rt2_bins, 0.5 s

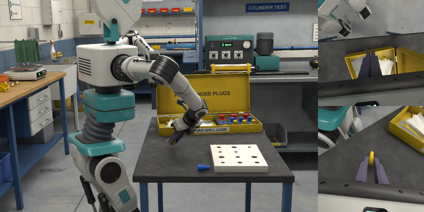R 233 -268 37, -7 69 -72, 99 11 2, 18. L 310 45 125, 0 0 -100, 49 87 0, 3. Base. Camera -621 -1687 576, 47 85 -22, 87 -49 -3

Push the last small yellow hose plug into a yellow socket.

0 149 131 164 95 87 173 255 128 128 128 128 128 128 242 128 128 128
